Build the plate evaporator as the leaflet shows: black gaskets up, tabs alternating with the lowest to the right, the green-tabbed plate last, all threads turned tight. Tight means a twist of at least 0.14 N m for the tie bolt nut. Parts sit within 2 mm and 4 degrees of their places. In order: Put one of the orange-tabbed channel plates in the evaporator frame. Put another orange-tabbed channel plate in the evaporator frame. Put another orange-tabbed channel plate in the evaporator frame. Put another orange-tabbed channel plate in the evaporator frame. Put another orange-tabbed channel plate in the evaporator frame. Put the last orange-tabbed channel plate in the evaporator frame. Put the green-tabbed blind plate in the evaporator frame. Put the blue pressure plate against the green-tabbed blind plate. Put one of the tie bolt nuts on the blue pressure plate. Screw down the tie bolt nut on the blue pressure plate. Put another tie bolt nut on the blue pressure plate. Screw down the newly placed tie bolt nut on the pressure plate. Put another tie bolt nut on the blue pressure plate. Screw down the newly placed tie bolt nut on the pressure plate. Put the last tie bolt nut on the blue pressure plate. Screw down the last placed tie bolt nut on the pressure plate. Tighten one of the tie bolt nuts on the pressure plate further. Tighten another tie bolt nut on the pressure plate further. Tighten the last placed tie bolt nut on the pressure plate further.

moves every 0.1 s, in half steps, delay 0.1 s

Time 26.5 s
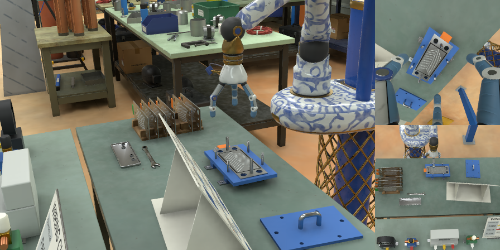C521 R534620602502600500593499538127t500429647i562535647m438535646e600523633

hold
hold
hold
hold
R487502521i499500500m502499500
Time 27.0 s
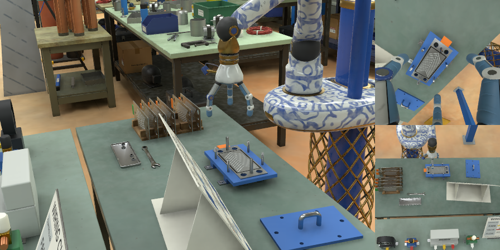C521 R532620603501600500592499540127t500429647i562535647m438535646e598523635

R475504538t500506499i494497500m507496500
R460508560500502500500t500511499i489494500m511494500
R450510575t500511499i489494500m511494500
R443510585501502501500t500508500i490494500m511494500
R440510591501502501500t500505500i489494500m511494500
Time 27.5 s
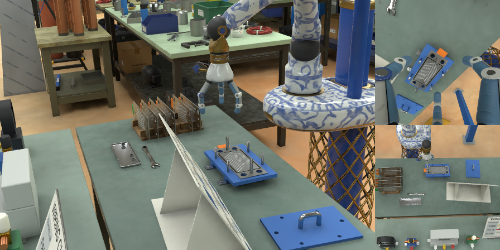C521 R523622617502600499592499539104t500439646i552530647m449529646e591522638

R437510593501502501500t500504500i489494500m511494500
R437512593501502501500t500506500i490494500m511494500
R438510592501502501500t500508500i490494500m510494500
R438510595501504501500t500509500i490494500m510494500
R440512593t500509500i490494500m510494500
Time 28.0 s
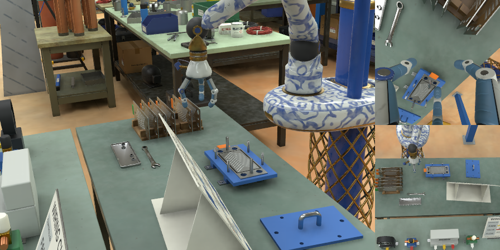C521 R507625641501600500593499537075t500448646i537522647m464521646e577525642

R438512592t500512500i490494500m510494500
R438512592501502501500t500512500i490494500m510494500
R440510593t500512500i490494500m510494500
R440510593500502503500t500512500i490494500m508495500
R438510592500504503500t500511500i495497500m504498500
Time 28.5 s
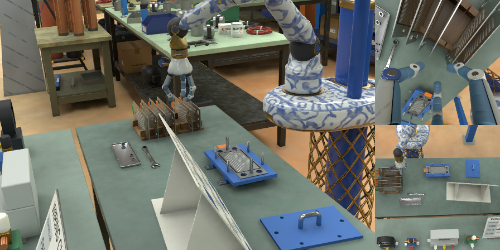C521 R492628663502600500593499536045t500464646i524514647m477513646e563530647

R444510586t500511500i496498500m503498500
R450512575t500501500i497498499m503499499
R466522552t500503498i492495497m508496497
R482528528t500504500i499500500m501500500
R494520508t500503500i499499500m501499500
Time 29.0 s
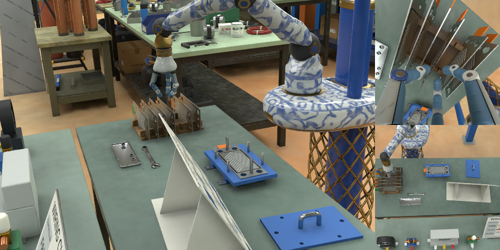C521 R478632684501600499594499534023t500475646i515508645m485509645e548540657

R499508501t500504499i497498498m503498499
R500500500501502501500t500501501i502501501m498501501
Rt500501500i499500500m501500500
Rt500503499i497498499m503498499
Rt500499500i501501500m498501500
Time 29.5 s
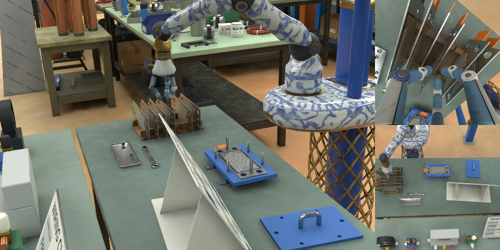C521 R478634684500600500594500533021t500479646i515508646m485509646e547540657

Rt500500501i503502501m497502501
R503508500t500502502i501501502m499500502
R504520499500498500500
R504530499t500501500i499500500m500499500
R501534499t500506497i492495496m507496496
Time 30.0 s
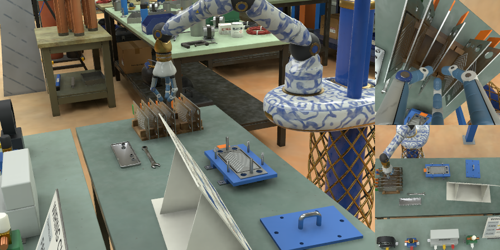C521 R478637684500600500594500534019t500482647i515509647m485508647e547541657

R500532500t500502500i499499500m501500500
R497526500
R496516498t500499501
R497508500
hold
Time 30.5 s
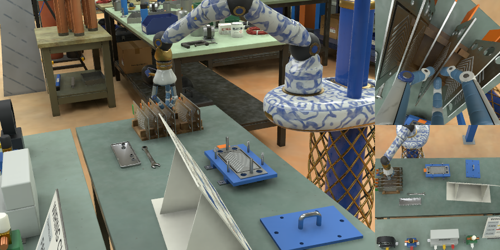C521 R478644684500600500594500534015t500484647i513507647m487508647e545544656

hold
Rt500505500i496498500m504497500
hold
Rt500505500i495497500m505497500
Rt500505500i495497500m505497500
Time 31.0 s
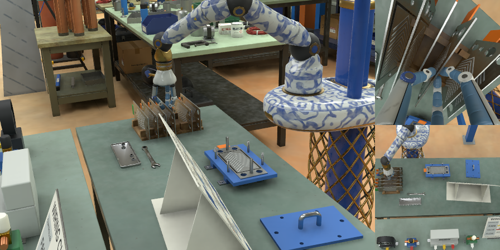C521 R478644684500600500594500534008t500488647i511506647m489506647e545544656

Rt500500499i495497500m505497500
Rt500500499i500500499m505497499
Rt500507497i493495496m507495496
Rt500518491i482489486m517490487
Rt500525485i472484477m527484476
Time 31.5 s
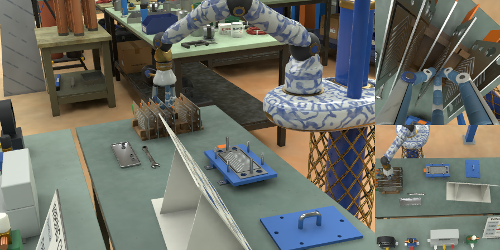C521 R478644684500600500594500534001t500490647i506504646m494504647e545544656

R500498500t500525483i471483474m528483473
Ri472483475m527483475
Rt500524484
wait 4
R500498500
hold
hold
R500478500
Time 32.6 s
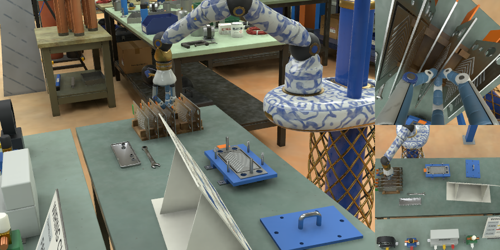C521 R478644684500600500594500534000t500491646i505504645m495504646e545544656

R501458499
R501446499
R500438500
R500422500
R499412496499502499500
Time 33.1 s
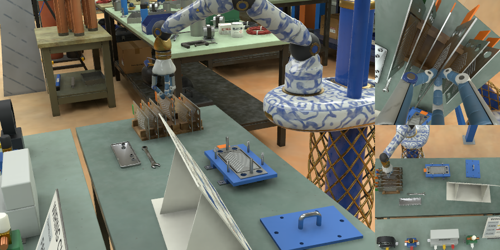C521 R478629684500600500594500534000t500491646i505504645m495504646e549538657

R491428473500518492500
R479456446500536483500
R465484417498552474500
R461504402496564470500
R468514395497572467500
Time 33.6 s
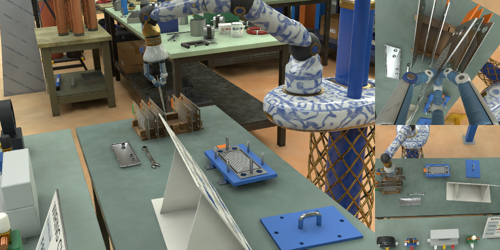C521 R472618668515599497599485499000t500491646i505504645m495504646e542548656

R485516395494572467500
R508518398487574469500
R529518403482574470500
R547516408478574471500
R560514412477572475500
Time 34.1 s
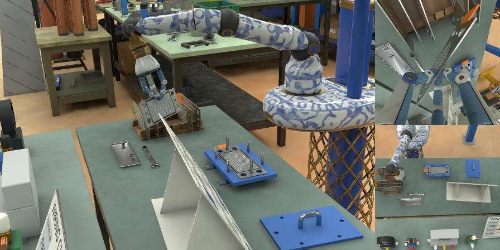C521 R474622644532592476575460448000t500491646i505504645m495504646e535561658

R567516414474572478500
R570516414472570482500
R570516414469568485500
R570514414468570489500
R570514414469570494500
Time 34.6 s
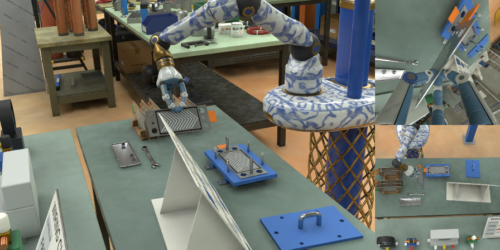C521 R491626620518576437525435428000t500491646i505504645m495504646e550543647

R573514414469568496500
R574516413467568501500e581448483
R576516414467568503500e580462474
R579516430473566506500e579476464
R582516444476562509500e582492450
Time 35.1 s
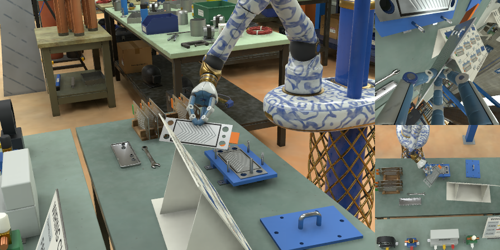C521 R511629594467552422482415451000t500491646i505504645m495504646e575527640

R586514460477562514500e589510434
R593514475477562516500e604524423
R596512488480562519500e618538421
R601512495483562522500e629548424
R602512500483560522500e629554435
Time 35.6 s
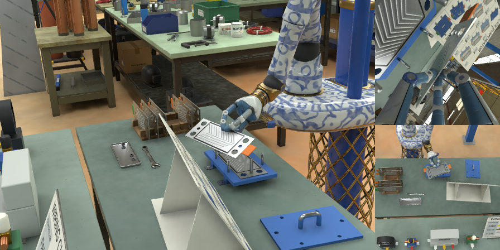C521 R531632590427534441475406477000t500491646i505504645m495504646e596531626

R588518502485552519500
R566526503488540514500
R540534501494526508500
R518536499498512504500
R504524499499504501500
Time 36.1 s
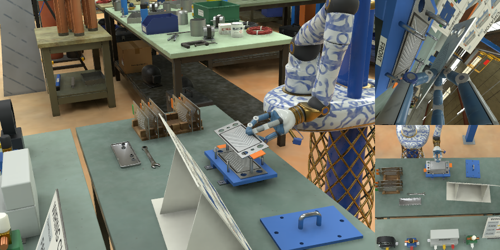C521 R547638592407519469482402494000t500491646i505504645m495504646e619546613

hold
hold
hold
R496506498499498501500
R492512497497498503500
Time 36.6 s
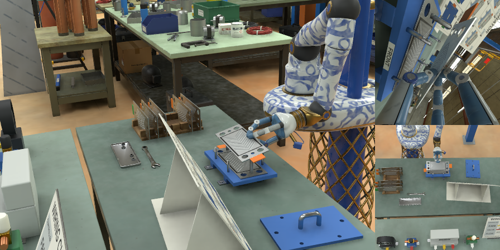C521 R547640591407518468483402495000t500491646i505504645m495504646e619548612

R492514497498498504500
R493514498
R496516501499498501500
R499518501499498499500
R500518500502498490500
